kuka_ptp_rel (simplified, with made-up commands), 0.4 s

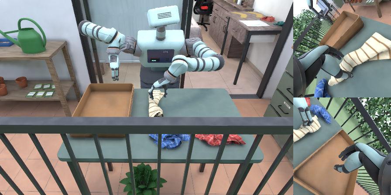R joints 155 86 -113 112 -107 83 -150, 558 -242 977, -10 0 -99, 99 -1 -10, 25, tips 13 21 105, 18 58 105, 3 57 105. L joints 107 42 -59 79 123 -81 0, 617 -21 892, 6 1 -100, -15 99 0, 55, tips 13 -6 104, 18 -73 106, 3 -73 105. Torso joints 82. Base. Camera 1416 -46 1468, -81 -4 -59, -3 100 -2

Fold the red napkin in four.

R: PTP_REL {A1 -0.23, A2 -0.80, A3 0.21, A4 -0.41, A5 0.13, A6 -0.16, A7 0.42}
R: GRIP(24.3)
L: PTP_REL {A1 0.18, A2 0.85, A3 -0.14, A4 0.45, A5 -0.05, A6 0.35, A7 0.98}
L: GRIP(54.6)
L: SET_middle({middle_x 0.0, middle_y 1.6, middle_z 0.0})
